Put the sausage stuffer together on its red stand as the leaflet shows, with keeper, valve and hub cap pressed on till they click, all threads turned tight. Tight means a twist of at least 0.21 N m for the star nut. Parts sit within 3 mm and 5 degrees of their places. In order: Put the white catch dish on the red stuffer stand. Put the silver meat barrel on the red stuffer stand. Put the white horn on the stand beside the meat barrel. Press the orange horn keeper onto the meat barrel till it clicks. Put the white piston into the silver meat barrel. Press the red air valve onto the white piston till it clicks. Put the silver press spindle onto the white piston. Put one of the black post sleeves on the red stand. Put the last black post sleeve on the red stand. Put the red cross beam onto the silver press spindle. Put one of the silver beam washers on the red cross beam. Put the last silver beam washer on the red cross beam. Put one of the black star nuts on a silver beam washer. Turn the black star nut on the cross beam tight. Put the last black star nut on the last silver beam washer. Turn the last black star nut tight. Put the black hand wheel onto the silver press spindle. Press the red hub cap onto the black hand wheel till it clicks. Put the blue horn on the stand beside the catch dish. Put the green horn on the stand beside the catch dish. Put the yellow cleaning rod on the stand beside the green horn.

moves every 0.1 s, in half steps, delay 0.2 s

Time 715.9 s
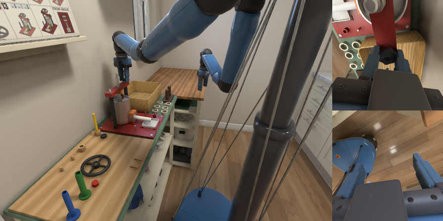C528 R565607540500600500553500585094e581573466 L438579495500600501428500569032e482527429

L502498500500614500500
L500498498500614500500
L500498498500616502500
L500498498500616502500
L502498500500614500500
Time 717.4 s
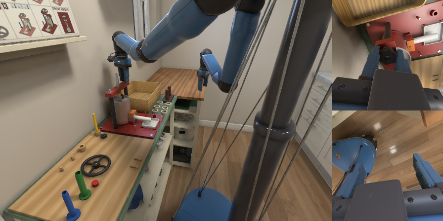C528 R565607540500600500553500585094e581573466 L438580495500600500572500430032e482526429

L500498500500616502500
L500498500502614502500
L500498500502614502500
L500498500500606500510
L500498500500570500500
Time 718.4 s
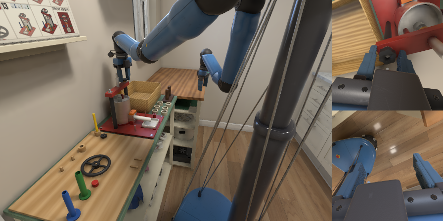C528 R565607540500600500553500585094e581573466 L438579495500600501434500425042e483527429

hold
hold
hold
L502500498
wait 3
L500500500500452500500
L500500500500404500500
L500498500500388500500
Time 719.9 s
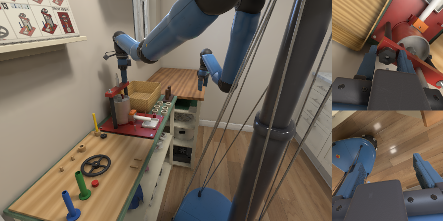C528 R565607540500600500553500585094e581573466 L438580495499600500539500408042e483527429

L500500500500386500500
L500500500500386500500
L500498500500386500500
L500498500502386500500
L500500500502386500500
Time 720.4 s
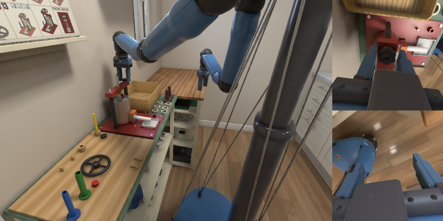C528 R565607540500600500553500585094e581573466 L438580495499600500598500481042e483526429

L502500498500386498500
L500498498500386498500
L500500500500386500500
L500500500500384500500
L500498500500386500500
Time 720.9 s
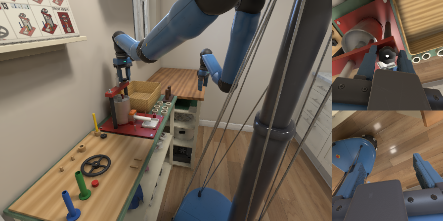C528 R565607540500600500553500585094e581573466 L438580495500600500554500584042e482526429

L500498500500386500500
L500500500502386500500
L500500500502386500500
L500500498500386500500
L500498500500384500500
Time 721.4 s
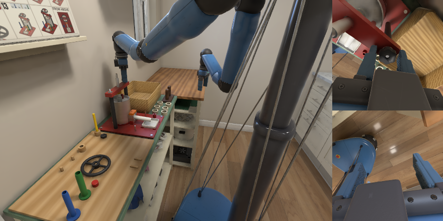C528 R565607540500600500553500585094e581573466 L438580495500600500460500592042e482527429

L502500500500392500460
L502500500500432500460
L500500500500474500460
L500498500500494500462
hold
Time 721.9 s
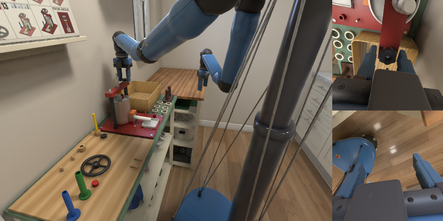C528 R565607540500600500553500585094e581573466 L438580495500600500402500522037e483527429

hold
hold
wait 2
L502498498500548500500
L502498498500596500500
L502498498500614500500
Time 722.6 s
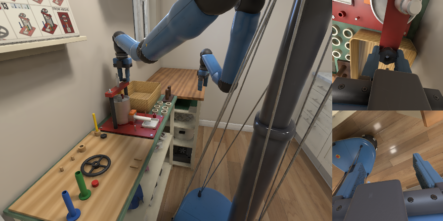C528 R565607540500600500553500585094e581573466 L438580495500600500403500524031e483527429

L502498498500616500500
L502498498500614500500
L502498498500614500500
L502498498500616500500
L502498498500614500500
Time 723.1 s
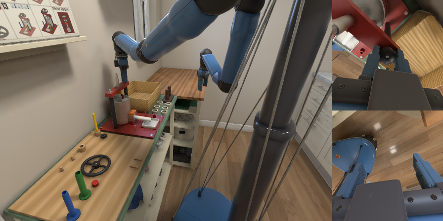C528 R565607540500600500553500585094e581573466 L438580495500600501474499597031e483527429

L502498498500614502500
L502498498500616502500
L502498498498614500500
L502498498498614500500
L502498498500614502500
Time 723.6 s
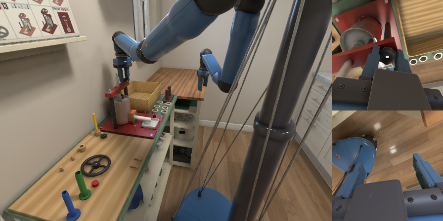C528 R565607540500600500553500585094e581573466 L438580495500600501574500568031e483527429

L502498498500614502500
L502498498498616502500
L502498498498616502500
L502498498500614502500
L502498498500614502500
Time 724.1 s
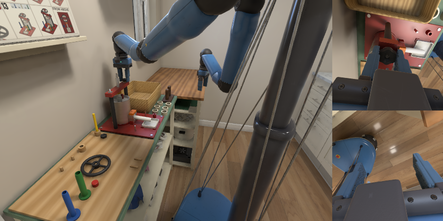C528 R565607540500600500553500585094e581573466 L438580495500600500590500456031e482526429

L502498498500614502500
L502498498500614502500
L502498500500616502500
L502498500500616502500
L502498498500614500500
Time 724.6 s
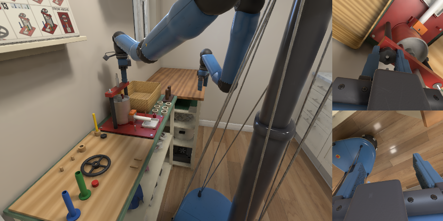C528 R565607540500600500553500585094e581573466 L438580495500600500514500401031e483527429

L502498498500606500510
L502498498500568500500
L502498498500528500500
hold
L500500500
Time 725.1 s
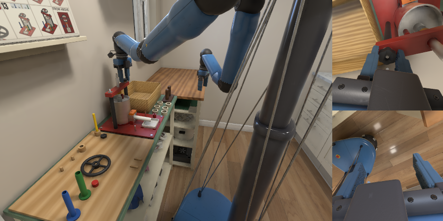C528 R565607540500600500553500585094e581573466 L438580495500600500435500424041e483527429

L500500500500500500500
hold
hold
L500500500
hold
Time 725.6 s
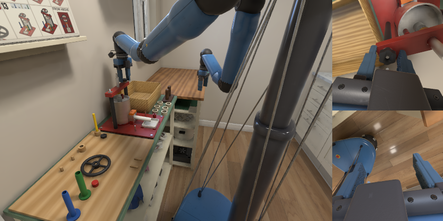C528 R565607540500600500553500585094e581573466 L438580495499600500434500425041e483527429

hold
L500498500500452500500
L500500500500404500500
L500500500500386500500
L500500498500386500500
L500498498502386500500
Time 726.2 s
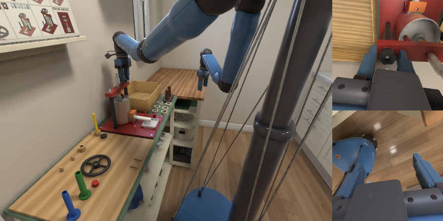C528 R565607540500600500553500585094e581573466 L438580495500600500475500403041e483527429

L500498500500384500500
L500500500500384500500
L500500500500386500500
L500500498500386500500
L500498500500386500500
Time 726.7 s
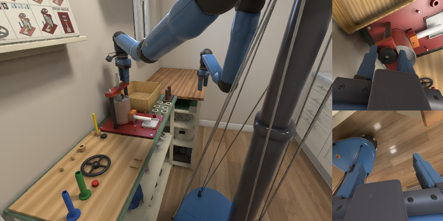C528 R565607540500600500553500585094e581573466 L438580495499600500574500433041e483527429

L500500500500386500500
L500498500502386500500
L502498498502386500500
L502500498500386500500
L500500500500386498500
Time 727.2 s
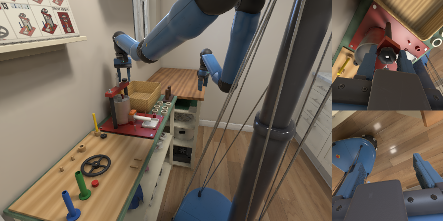C528 R565607540500600500553500585094e581573466 L438580495499600500590500544041e483527429

L500500500500384498500
L500498500500384500500
L500498500500386500500
L500500500502386500500
L500500500502386500500
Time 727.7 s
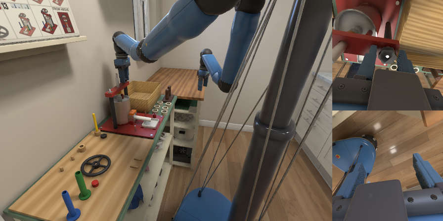C528 R565607540500600500553500585094e581573466 L438580495500600500513500599041e482526429

L500500500500386500500
L500498500500386500500
L500498500500386500500
L500500498500392500460
L500500500500432500460
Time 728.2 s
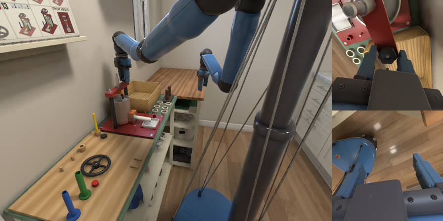C528 R565607540500600500553500585094e581573466 L438580495500600500419500558041e483527429

L500500500500474500460
L500498500500494500500
L502498498500498500467
hold
hold
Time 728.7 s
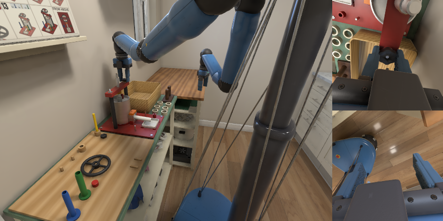C528 R565607540500600500553500585094e581573466 L438580495500600500402500519031e483526429

hold
hold
L502498498500546500500
L502498498500590500500
L502500498500606500500
L502500498500608500500
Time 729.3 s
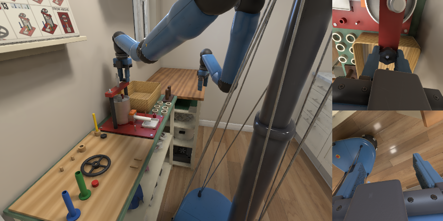C528 R565607540500600500553500585094e581573466 L438580495500600500409500541031e483527429

L502500498500608500500
L502500498500608500500
L502500498500608500500
L502500498500606500500
L502500498500606500500
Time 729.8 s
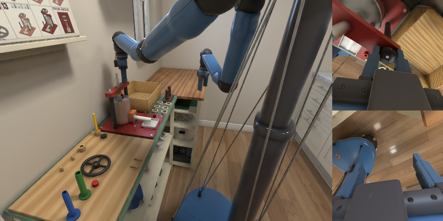C528 R565607540500600500553500585094e581573466 L438580495500600500486500599031e483527429

L502500498500608500500
L502500498500608500500
L502500498500608500500
L502500498500608502500
L502500498500608502500
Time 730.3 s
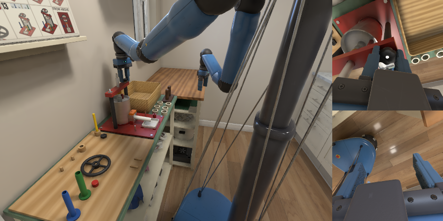C528 R565607540500600500553500585094e581573466 L438580495500600500576500564031e482527429

L502500498500608500500
L502500498498602502500
L502500498498582502500
L502500498500562502500
L502500498500552500500
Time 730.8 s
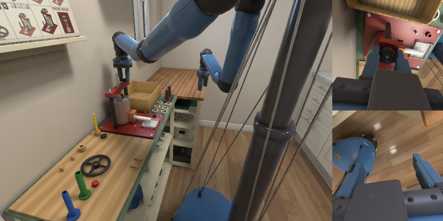C528 R565607540500600500553500585094e581573466 L438580495500600500596500473031e483527429

L502500498500548500500
L502498498500548502500
L502498498500548502500
L502498498500548500500
L502498498500550500500
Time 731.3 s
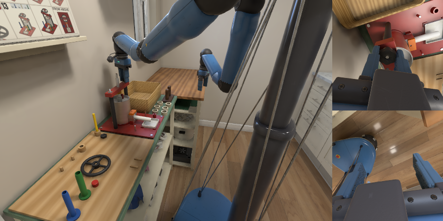C528 R565607540500600500553500585094e581573466 L438580495500600500573500431031e483527429

L502498498500550500500
L502498498500550500500
L502498498500550500500
L502498498500550500500
L502498498500550500500
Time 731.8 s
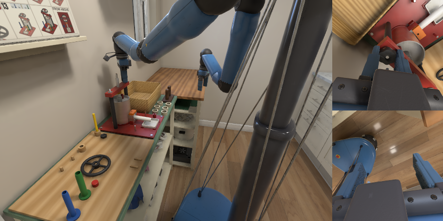C528 R565607540500600500553500585094e581573466 L438580495500600500534500406031e483527429

L502498498500550500500
L500498498500552500500
L500498498500486500500
hold
hold
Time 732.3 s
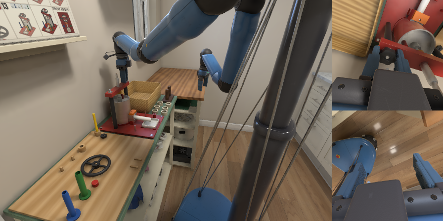C528 R565607540500600500553500585094e581573466 L438580495500600500495500400031e483527429

hold
hold
L500498498500496500515
hold
hold
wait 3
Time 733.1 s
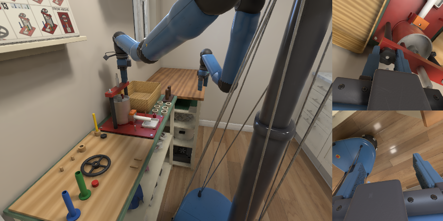C528 R565607540500600500553500585094e581573466 L438580495500600500509500400033e483527429

L500492500
L500476502
L502466498504502502500
L512470485511504507500
L519482472519504512500
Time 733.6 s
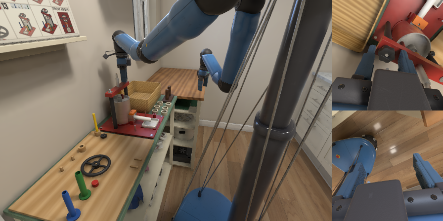C528 R565607540500600500553500585094e581573466 L438578495500600500510500401046e483526429

L521494454523506514500
L523504436523508514500
L523516418521510514500
L518530403519512514500
L511542397514512516500
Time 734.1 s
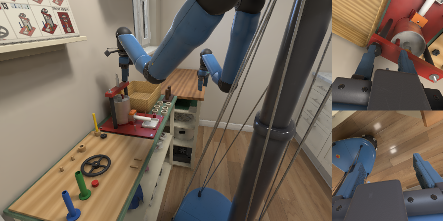C528 R565607540500600500553500585094e581573466 L442573486489598517504518402046e491547415

L501550396510510515500
L491558398505510513500
L482562402499512512500
L472568406493512511500
L461574413487510511500
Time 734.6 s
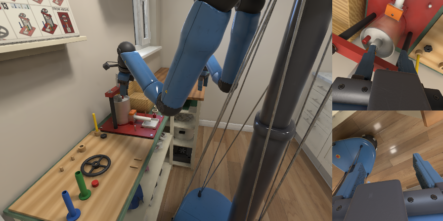C528 R565607540500600500553500585094e581573466 L444585459479593531491530405046e504567388

L454578423481510504500
L447580432478512500500
L443578448475512491500
L446574464473512485500
L452564479476510481500
